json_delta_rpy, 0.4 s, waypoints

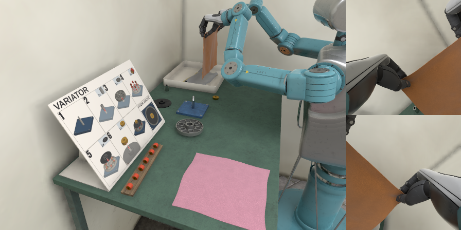R 756 -143 300, 50 3 -87, 85 20 50, 0, tips 14 38 125, 22 49 125, 3 47 126. L 706 49 300, 50 -3 -86, -85 -19 -49, 0, tips 14 -37 125, 18 -50 125, 4 -47 125. Base. Camera -34 1073 565, 59 -63 -50, -73 -68 0

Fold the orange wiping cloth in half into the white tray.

{"right": {"position": {"x": -0.1, "y": -0.4, "z": 0.2}, "thumb": {"thumb_x": 2.1, "thumb_y": 19.4, "thumb_z": -6.9}, "index": {"index_x": -1.8, "index_y": -11.0, "index_z": -4.0}, "middle": {"middle_x": 1.4, "middle_y": -5.6, "middle_z": -3.0}}, "left": {"position": {"x": -0.2, "y": 0.5, "z": 0.2}, "thumb": {"thumb_x": 3.3, "thumb_y": -19.4, "thumb_z": -6.9}, "index": {"index_x": 1.5, "index_y": 13.0, "index_z": -5.1}, "middle": {"middle_x": -0.1, "middle_y": 4.5, "middle_z": -2.5}}, "base": {"forward": -0.2, "left": -0.1, "turn_left": 0.0}}
